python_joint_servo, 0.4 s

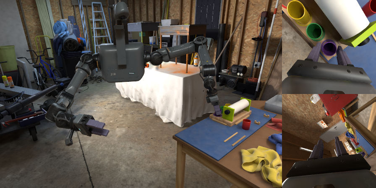R joints 48 24 -28 67 -46 18 -29, 716 -74 223, 48 88 0, -37 20 -91, 40. L joints 11 107 -37 113 -60 -14 0, 320 621 64, 10 33 -94, 95 -30 0, 53. Torso joints 307. Base. Camera 1371 50 613, -94 5 -35, 7 100 -4
right.servo_j([0.835, 0.413, -0.495, 1.177, -0.796, 0.312, -0.504])
right.gripper.move(0.040)
left.servo_j([0.195, 1.873, -0.653, 1.979, -1.047, -0.248, 0.002])
left.gripper.move(0.053)
torso.move(0.307)
base.move(0.000, 0.000, 0.000)

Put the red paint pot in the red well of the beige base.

left.servo_j([0.274, 2.006, -0.589, 2.011, -1.113, -0.072, -0.086])
left.gripper.move(0.063)
base.move(0.000, 0.000, -0.001)
